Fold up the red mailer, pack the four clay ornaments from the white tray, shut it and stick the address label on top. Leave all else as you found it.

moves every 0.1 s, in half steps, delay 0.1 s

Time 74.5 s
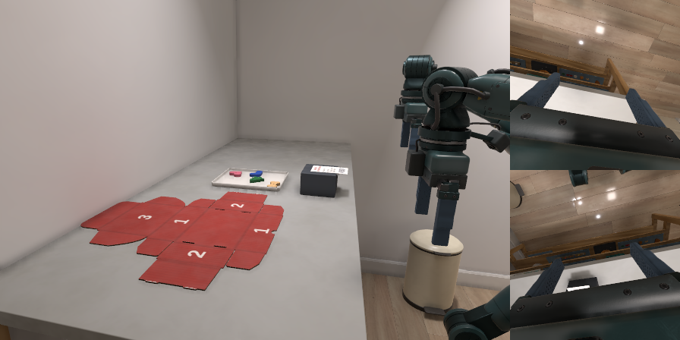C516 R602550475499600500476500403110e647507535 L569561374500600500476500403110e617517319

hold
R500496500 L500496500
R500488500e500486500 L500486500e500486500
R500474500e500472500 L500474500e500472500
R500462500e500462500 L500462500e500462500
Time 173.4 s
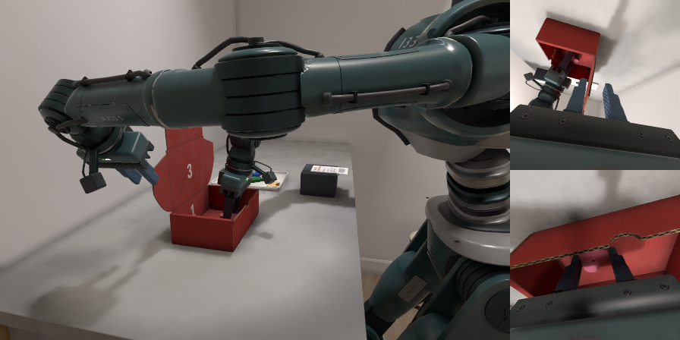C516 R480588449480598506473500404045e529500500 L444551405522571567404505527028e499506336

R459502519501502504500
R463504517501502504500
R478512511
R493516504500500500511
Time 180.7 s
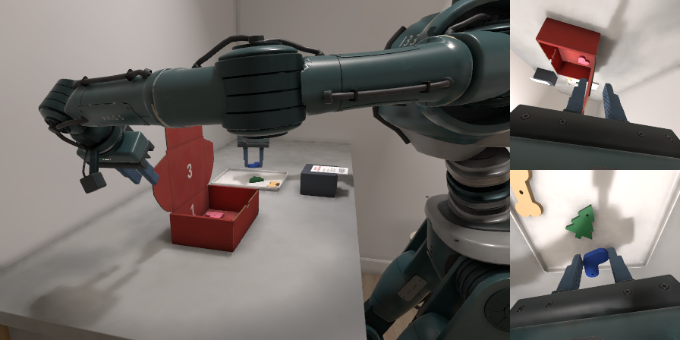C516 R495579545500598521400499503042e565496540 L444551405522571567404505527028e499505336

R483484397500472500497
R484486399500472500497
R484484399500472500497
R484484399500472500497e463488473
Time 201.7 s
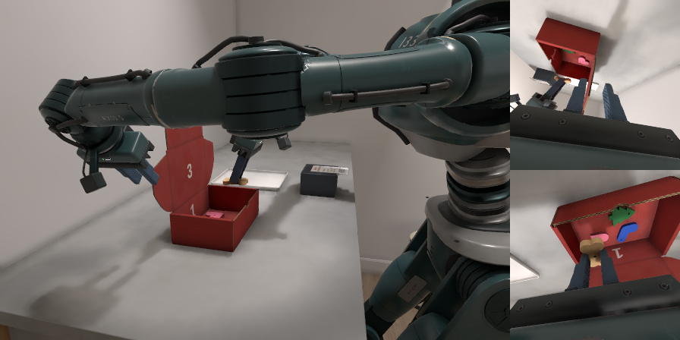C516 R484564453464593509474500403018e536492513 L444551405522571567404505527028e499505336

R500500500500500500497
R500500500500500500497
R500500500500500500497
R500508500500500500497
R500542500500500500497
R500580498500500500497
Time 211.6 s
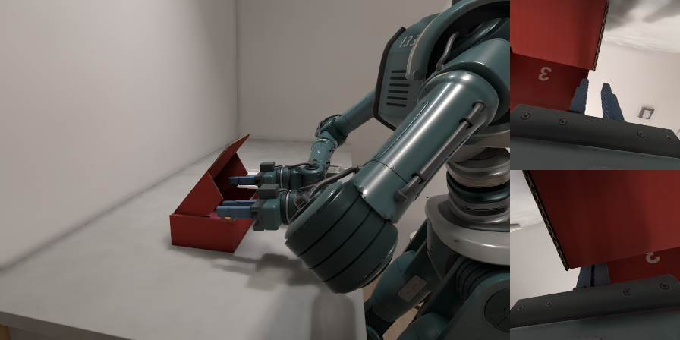C516 R480568464404510527472498404002e559545517 L480567408405513528472498404022e518539323

L457476463464532486540
L450466487455538483540
L449462501453540484540
L454462506455540483533e491414488
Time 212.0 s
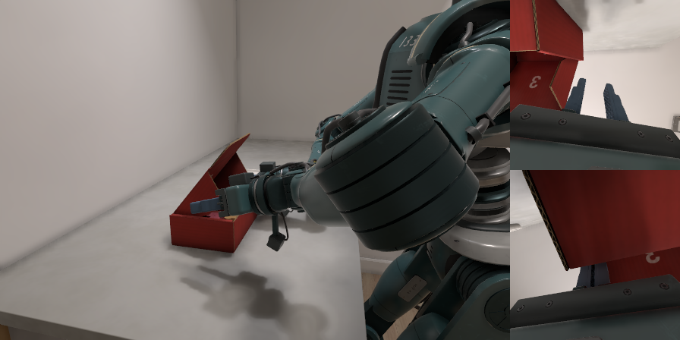C516 R480568464404510527472498404002e559545517 L470562399415531542450478416031e522519306

L459466507457538483500e484416500
L463464508460536484500e478420511
Re500500500 L472462510462532486500e476420522
L479458517462532486500
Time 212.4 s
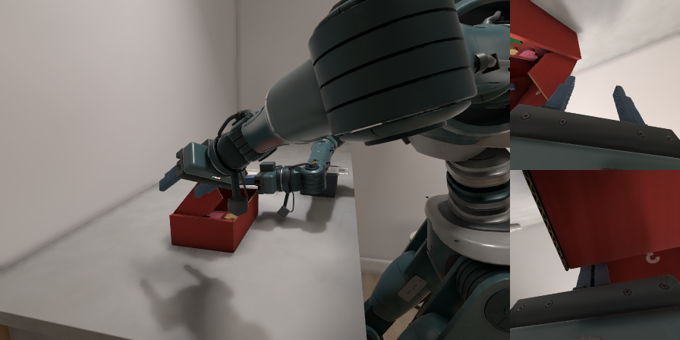C516 R480568464404510527472498404002e559545517 L460553401436558550424462448064e519501305

L492448528462534486500
L504438538460534484500e468428556
L512434546455536483500e465440565
L520434553455540481500e464438584
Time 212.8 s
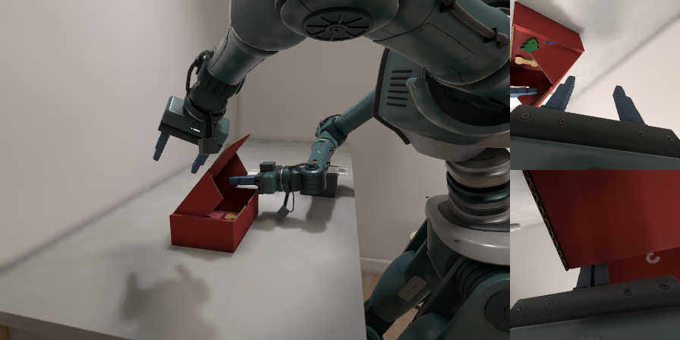C516 R480568464404510527472498404002e559545517 L459541407456579543410460481064e512483314

L529446563460536484500
L535464572466532487500
L538486578471526488500
L539500581475520489500e477478608
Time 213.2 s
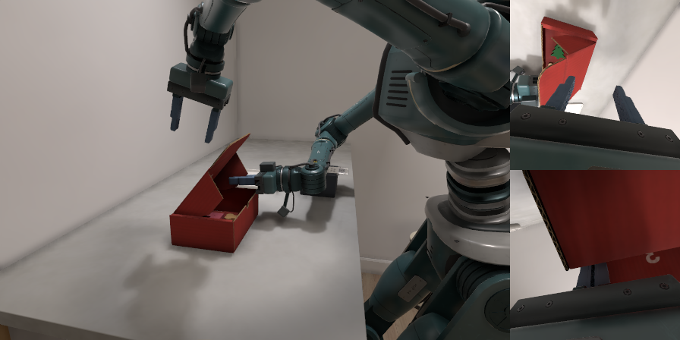C516 R480568464404510527472498404002e559545517 L464531420473592529406469513064e505471334

L535510574484512493500e485486589
L528516559e492496563
L533522527501502504500
L545526500504500507500
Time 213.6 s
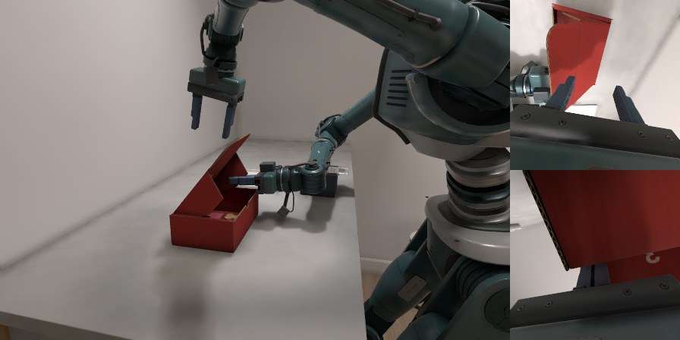C516 R480568464404510527472498404002e559545517 L473532436480596519406476526064e501468354

L546536488505500511500
L536548488503500514500
L521558491504500516500
L505564495504500518500e494512508
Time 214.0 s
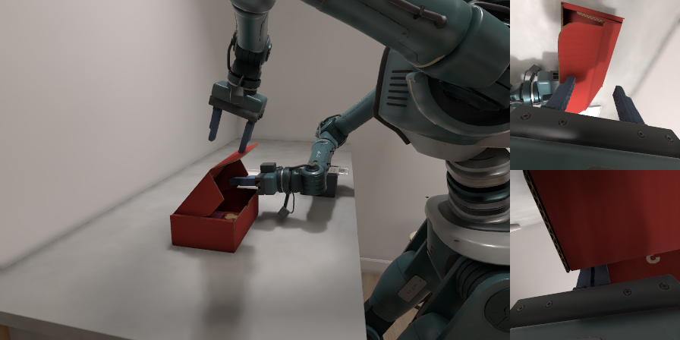C516 R481568464404509527473498404002e559545517 L481540435471593522409466525064e501468351

L488562501507500521500e493516514
L473554506505500521500
L463540508505500521500
L456528512505500521500
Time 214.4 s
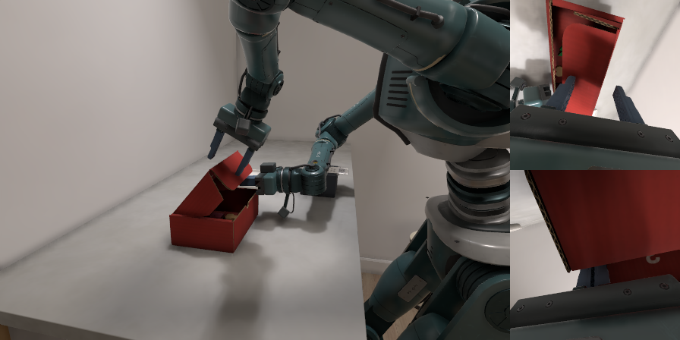C516 R481568464404509528472498404002e559546517 L478552436457587526416451523064e500471354

L450514513507500521500
L448500514506500519500
L454488512504500518500
L463482508504500516486
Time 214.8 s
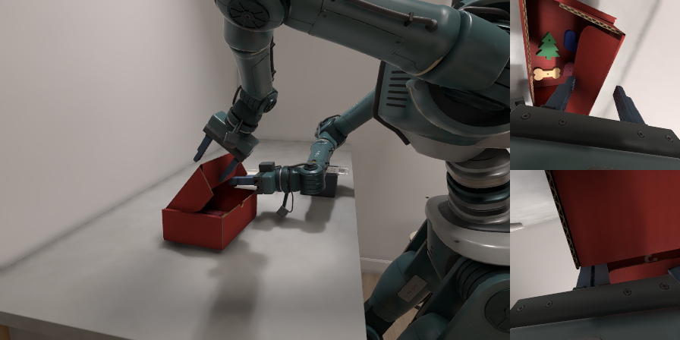C516 R480568464405510529470498405002e559546517 L469554438446579530423439521064e498476356

L500490498503500514500
L542504485503500512474e499502496
L558502483505500511500e501496496
L550492485504500509500e502498498
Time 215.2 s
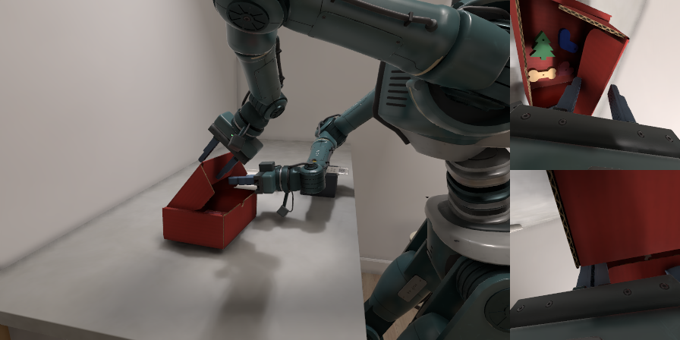C516 R480568464405510528471497404002e559545517 L472553437439573531429432520041e498476356

L529492491501498506500
L510498498
L502502500
hold
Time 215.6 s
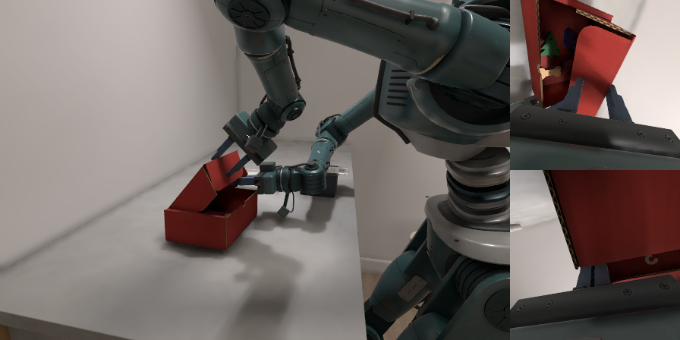C516 R480568464404510528472498404002e559545517 L477552436436570532432429518038e498476355

R500502500500500498490 L500502500500502500500
L495502495500506502500
R500502500500500498518 L490502490501508504500
L490500492
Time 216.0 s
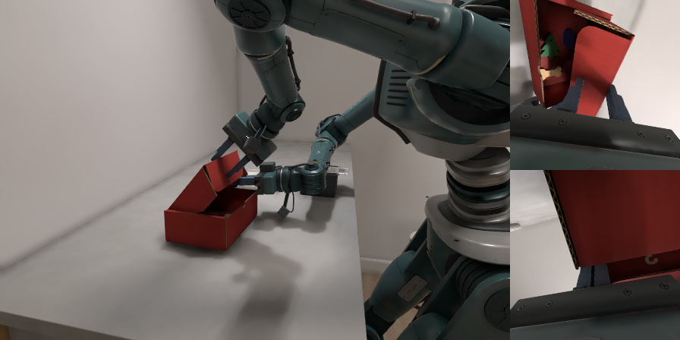C516 R480568464404510528472499404002e559545517 L477552435436569534433429520038e498476354

R500502502 L496500499500502500500
L498500500
R502500500
R520496487500502500500
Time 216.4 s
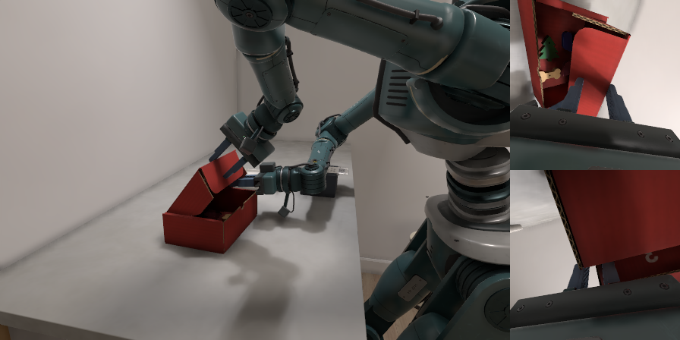C516 R481568464404511528472498404020e559545517 L476552434437569535434428521038e498476352

R540492477500504500500
R549490471502504500500
R548492477502504500480e503516485
R541496517494500493500e520494526
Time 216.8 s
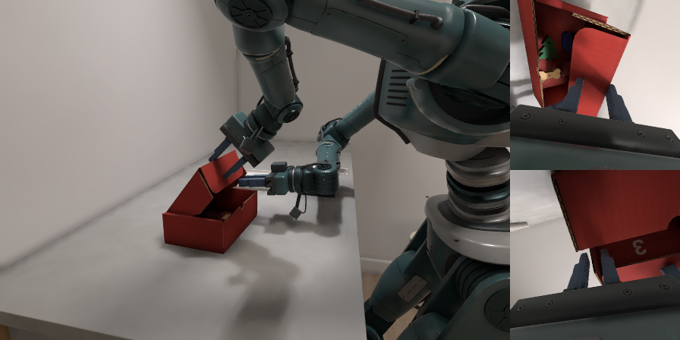C516 R489567459405511530470499405020e561548515 L476552434437569535434428521038e498476352

R531498563487492487500e546464576
R509500578479486478500e556440594
R486504567473482471500e550426585
R461506548465480465500e534420568 L502502500500500502500
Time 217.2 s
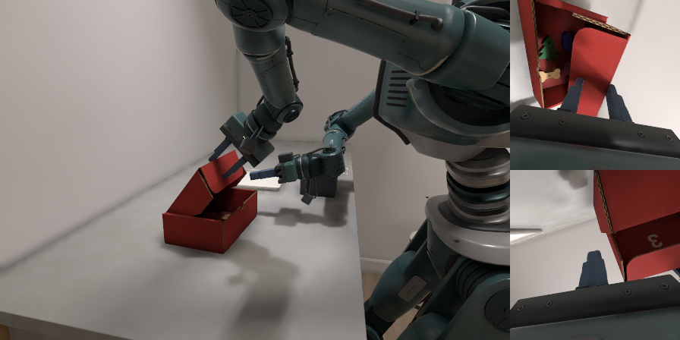C516 R493567471406526521476491403000e568542527 L476552434436569535434428521038e498476352

R442508534462476459500 L504504499501500506500
R436508525462476459500 L504506499501500506500
R441506521463476461500e491424525 L504506499503500505500
R451504517466480467500e483428516 L504506499
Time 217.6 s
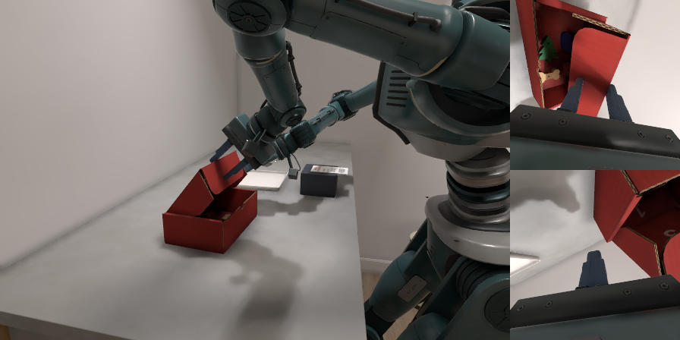C516 R481569478417555494486470406000e573525539 L477552434434566535436426520038e498477352

R460500515472484474500 L504504499501500504500
R468502511476486477500 L502504500
R469504509479486478500 L502504500500500502500
R471504509481488478500 L502502500
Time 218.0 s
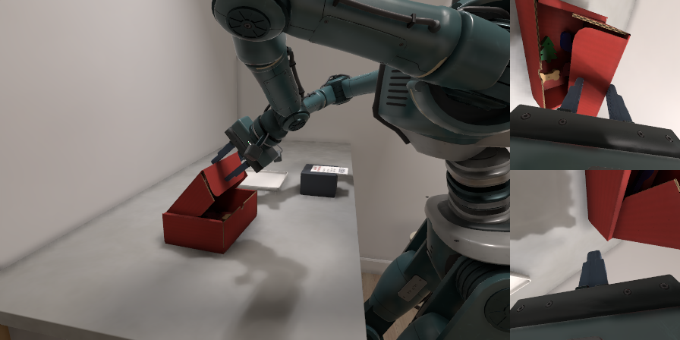C516 R472568482431567473490453412000e569512541 L477553434432564536438424519038e498479353

R471502509481490480500e471478488 L502502500501500504500
R473502506482490482500e481510488 L502502500
R475502506481488480500e478532482 L504504499500500502500
R475504497481486480500e474540477 L502504500502502502500
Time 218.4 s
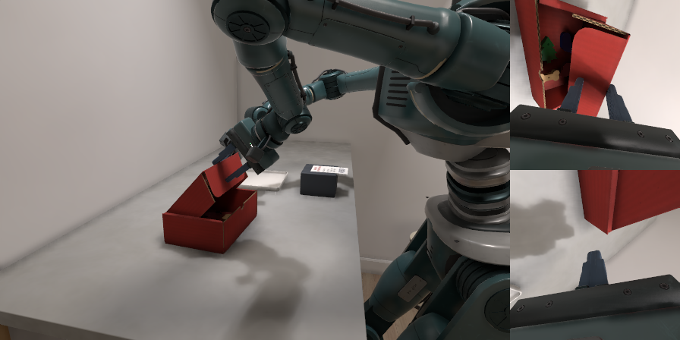C516 R467569484442571459489444418000e563508539 L478554434431563536440423519038e497480353

R467516473476484477500 L504504499503502503500
R459528446473484473500 L504506499501500506500
R457532426473484471500 L504506499501500506500
R463532416476484475500 L504506499501500506500
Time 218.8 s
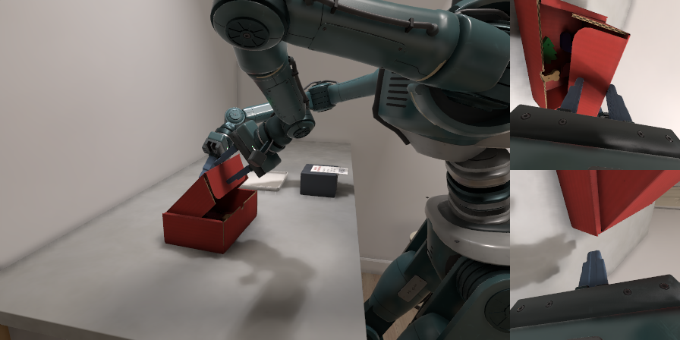C516 R458573476464570439486431429000e552517529 L479555433429560537442420518038e497481353

R470528412484492485500 L504506499501500506500
R477522417495498495500 L504506499503500505500
R496512448e489500480 L506506499503500505500
R514502478 L504506499501500506500
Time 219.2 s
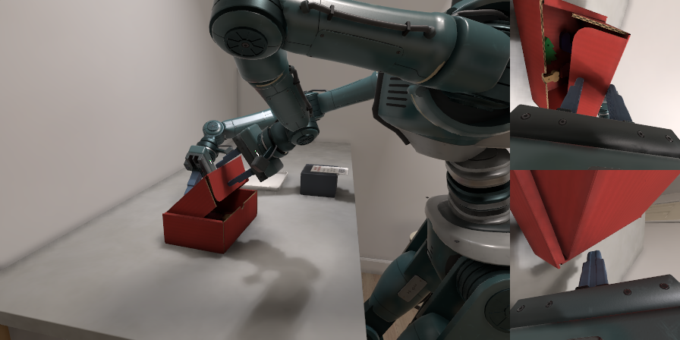C516 R453578457475566430484425435000e539524510 L479556433427556538446418517038e496484354

R518498498 L504506499501500506500
R512500497 L504504499501500506500
L502504500
R502500500 L500502500
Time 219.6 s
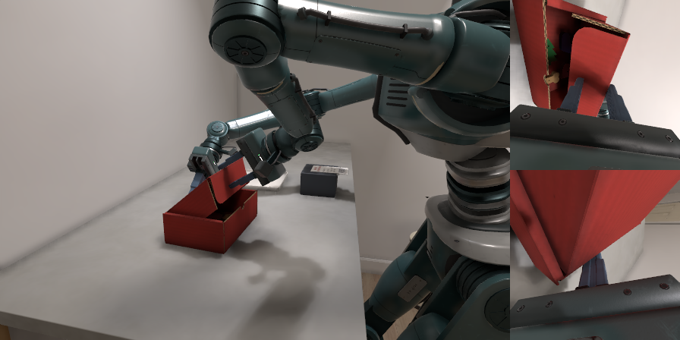C516 R455578455474567430484426435000e541523513 L480557433424553539449415516038e496486355

hold
hold
R500502508500504500500 L504510499505502513500e497534503
R501502514500506500500 L508520498510506524500e493564497
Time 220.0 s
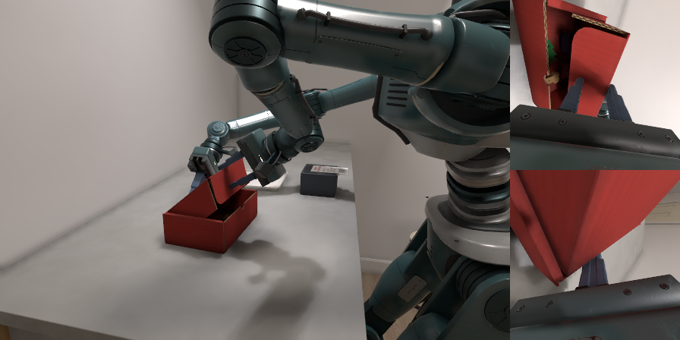C516 R456578456474567430483426435000e541523513 L480557433423551539451414516038e496486355

R501500512 L510524498510504528500e494580499
L510522498510500528500e500586500
L514526497510500526500e504584499
L514526497506500519495e509576494
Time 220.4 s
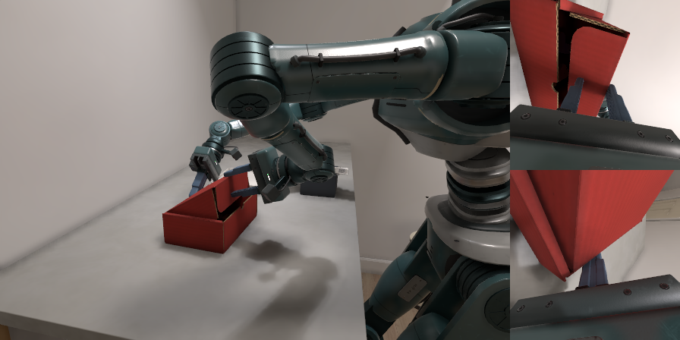C516 R456578458472567431482426436000e542523515 L483562432416531544470405510038e495502355

L504524499495500489500e509542467
R500500500 L492516502485500458500e503486458
L497508503479500443500e497448468
L507504503481500441510e498442480
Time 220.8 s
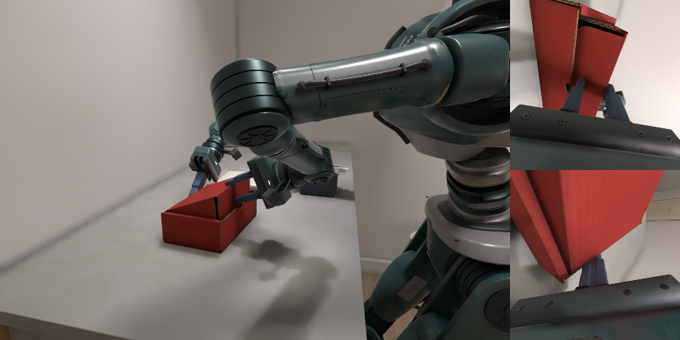C516 R456578458472567431482426435000e542523515 L483566432419541542461409514034e496510350

L516514500485500450500
L520528500488500464513
L522538497490502476500
L518544498494502481500
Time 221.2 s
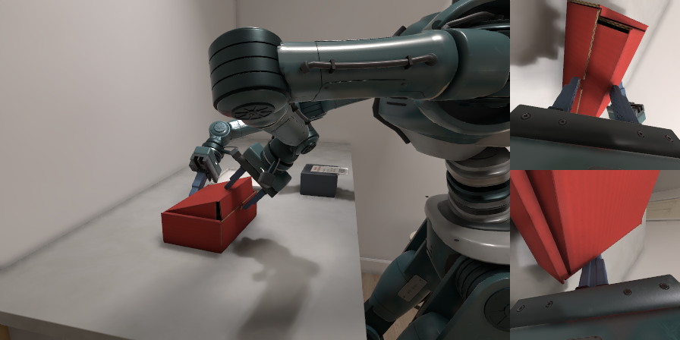C516 R456578458472567431482426436000e542523515 L486569432440572535431431523052e496501348

L512546497494500483500
L508538498495500487500e498504511
L504522499498500492500e499502506
L500508500499500496500
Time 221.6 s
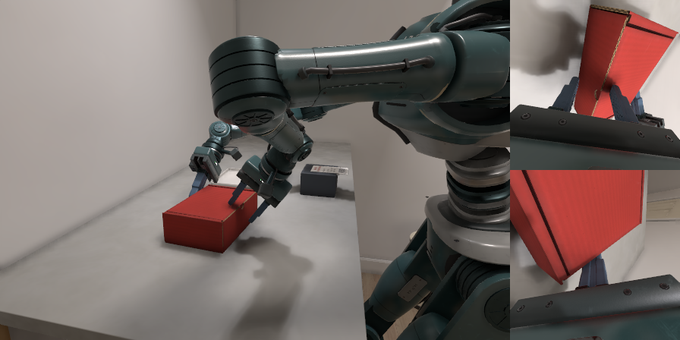C516 R456578457473567431482426436000e542523515 L489578432450581532423442527052e496504349

L500502500
hold
hold
R502474538502498502530 L498474500
R509452576510496506500 L494448499500500498500
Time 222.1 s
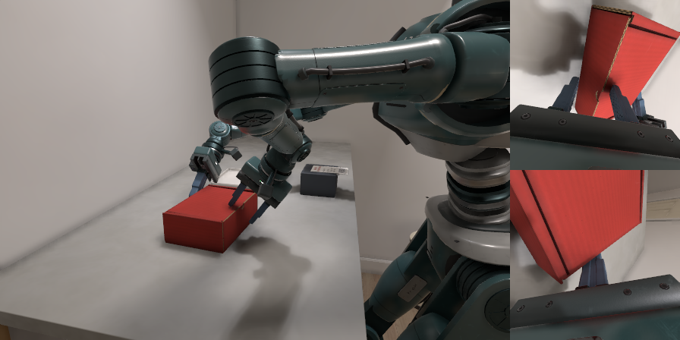C516 R456578458472567431482426436000e542523515 L489579432451581532423442527052e496504349

R520456596525488519500 L482444500499500494500
R528474596538476531500e542456560 L470460496497502486460
R529480600545472535500 L454472496497502478460
R531480602547472537500 L443480494498502474460
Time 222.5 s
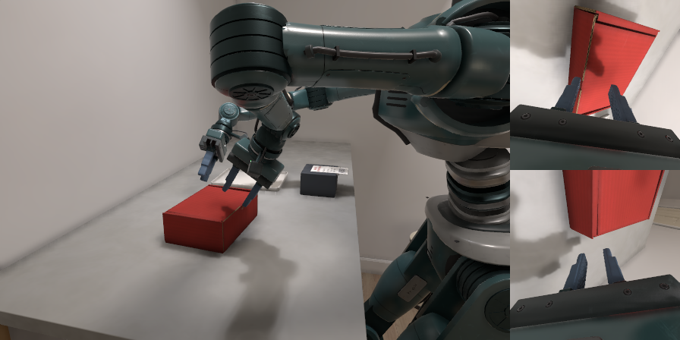C516 R460569479468575443503440420030e549516527 L484568431458585531419449528043e496496346

R531480600547474537500 L443482494498504474461
R531478602547474537500 L443482494498504474500
R529478600547474535500e567472542 L443482494496504474500
R531478600547472535500e570474538 L443482494496504472500
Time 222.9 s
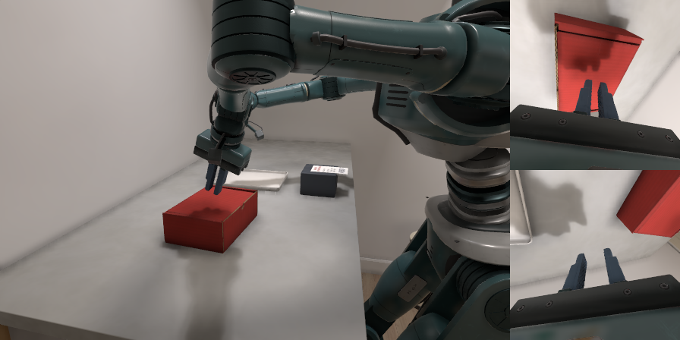C516 R467564502455582464532477408030e563509538 L471564430476592531411467531007e497492343

R532478595547472537500 L443482494496504472500
R538478586547474535500 L448484495498502474500
R552482566542476532500 L469490497498502484500
R567484544535476527500
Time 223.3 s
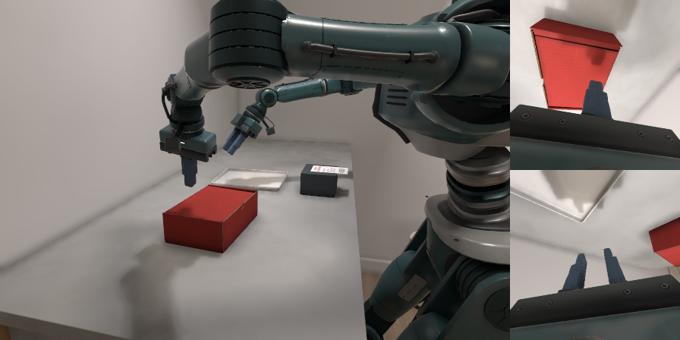C516 R474560520441578480550516415030e579505546 L461560429494596529407484533000e496493347

R587488522532476524500
R599492502530478522500
R603494493527478521500
R603492493527478521500
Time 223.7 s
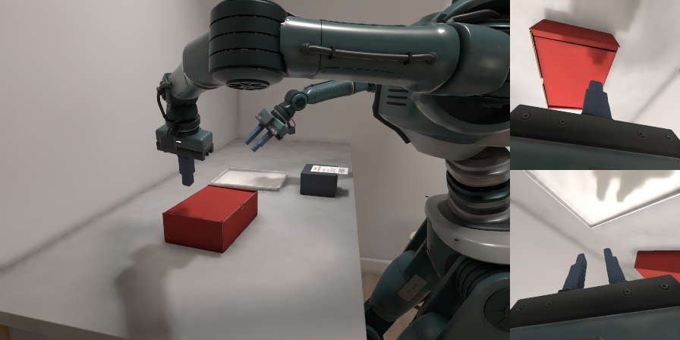C516 R495557526428568488558549435030e603502550 L459560428496596528407486534000e496493348

R603492493528478523500
R605494491528478523500e616476470
R605494491527478521500e611474457
R603492491527478521500e601460449
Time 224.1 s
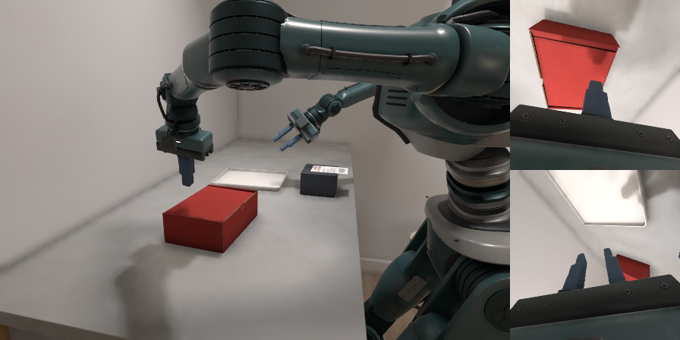C516 R518556524419558489557571457030e628497545 L459560428496596528407486534000e496494348

R603494493529478520500
R603494493529478520500
R603492493527476521500e549422444
R603494491527476521500e537428447
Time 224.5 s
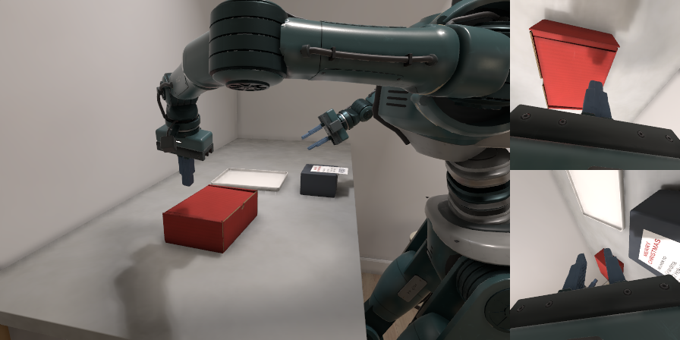C516 R538555523414549487550584481030e649486532 L459560428496596528407486534000e496494348

R600500488525478521500e532450452
R598510482522482518500
R595524475513488511500
R590538470503492503500
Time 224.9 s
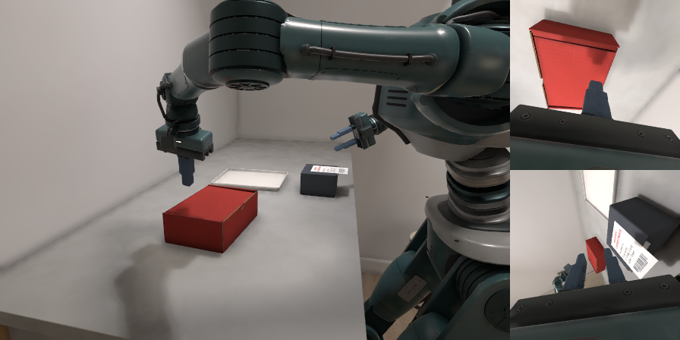C516 R564555519409538481537593507030e657474521 L459560428496596528407486534000e496494348

R587548466
R578548464500498498500
R548532477500498500500
hold
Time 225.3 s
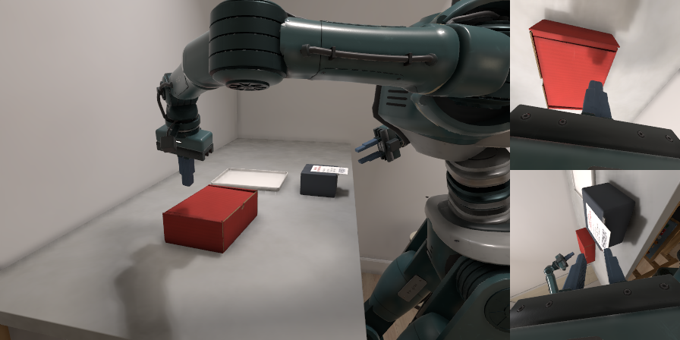C516 R580563512410537479536593509030e661474516 L459560428496596528407486534000e496494348

R500504500
hold
hold
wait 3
L500498500
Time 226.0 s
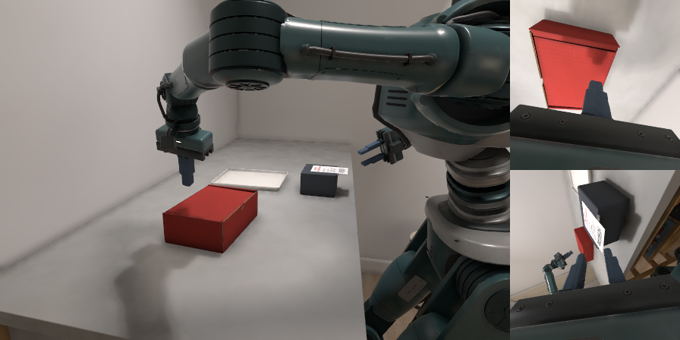C516 R582565511410537478536593509030e661475516 L459560428496596528407486534000e496494348

hold
hold
hold
R491522504497500513500
R483536508493498524500e489578543
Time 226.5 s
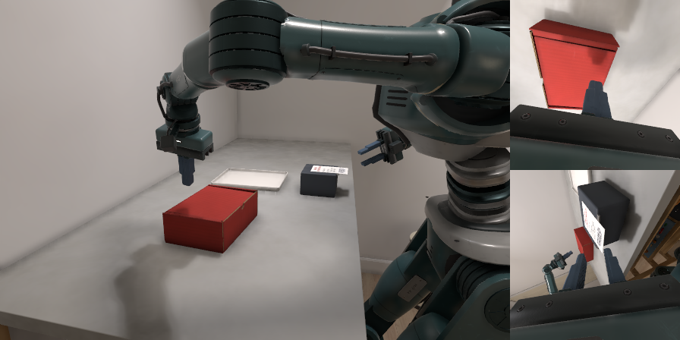C516 R582565511410537478536593509030e661475516 L459560428496596528407486534000e496493348

R479524505493496524500e428546592
R477516499495500515500e373520619
R476520495498504509500e387526591
R476516493498504509500e438538545
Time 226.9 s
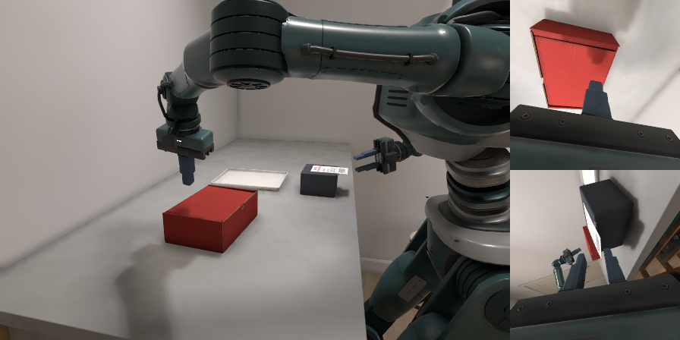C516 R578571512405522475521598505030e646485534 L459559428496596528407486534000e496493348

R474508494498502511500e457534528
R472504494498500509500e460526523
R476502495499500504500
R485500495
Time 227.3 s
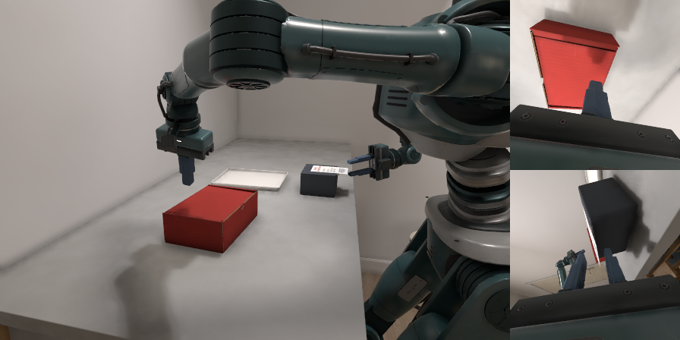C516 R572573510404515477514599504030e634492542 L459559428496596528407486534000e496493348

hold
R498500498
R500500500500500500470
hold
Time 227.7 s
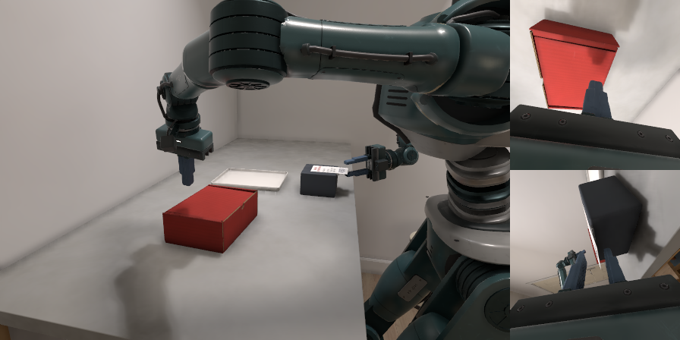C516 R570573510404514477514599504030e633493543 L459560428496596528407486534000e496493348

R500500500
hold
hold
hold
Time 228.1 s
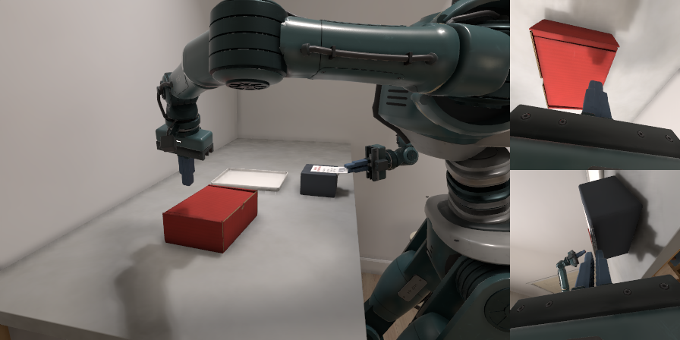C516 R570573510404514477514599504005e633493543 L459560428496596528407486534000e496493348

R500500500500500500500
hold
hold
R500482500e507480494
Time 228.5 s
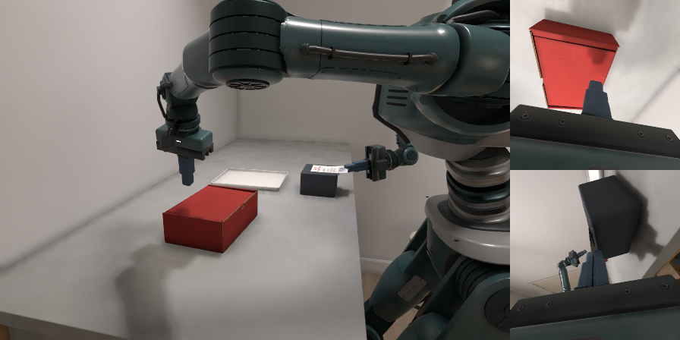C516 R570573510404514477513599502000e633493543 L459560428496596528407486534000e496493348

R500462500e518456488
R502448500503500497500e522438481
R497440497503496497500e525432474
R471448482502478498500
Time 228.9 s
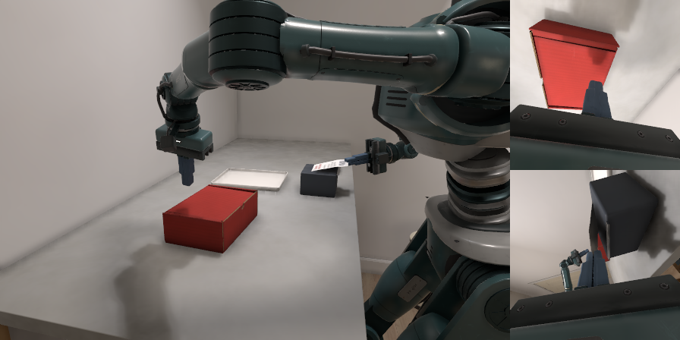C516 R570566510404515477514599503000e636485540 L459560428496596528407486534000e496493348

R445458465500460500500
R431468458500450500500
R429476457500450500500
R422486456500454500500
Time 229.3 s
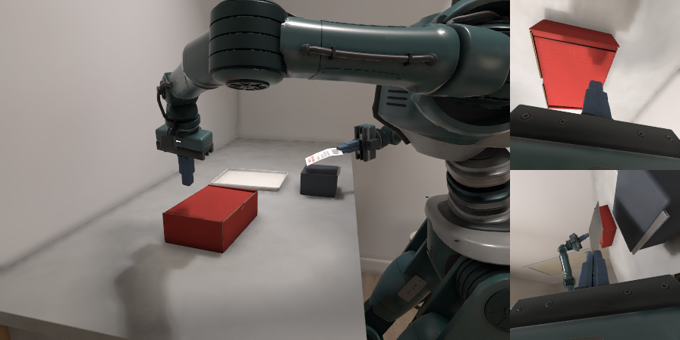C516 R560556504413516454514599507000e637478538 L459560428496596528407486534000e496493348

R420496454500462500500
R419502449500482500500
R422504446500504500500
R425502439500516500500
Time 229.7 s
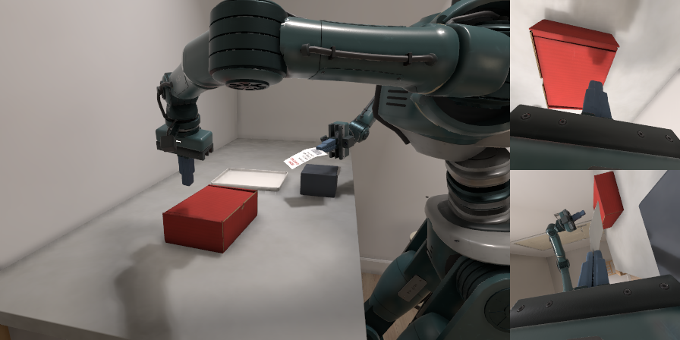C516 R542555493428516432511599511000e628488544 L459560428496596528407486534000e496493348

R427504439502520498500
R438506444502520498500
R448506450500516498500
R451506456500516498500
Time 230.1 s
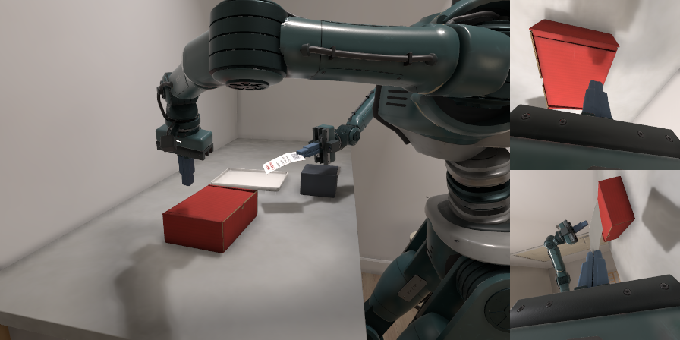C516 R526555480420516442513599510000e619501548 L459560428496596528407486534000e496493348

R451506456502516498500
R451506456502514498500
R449506454502516498500e424556492
R439508448502520498500
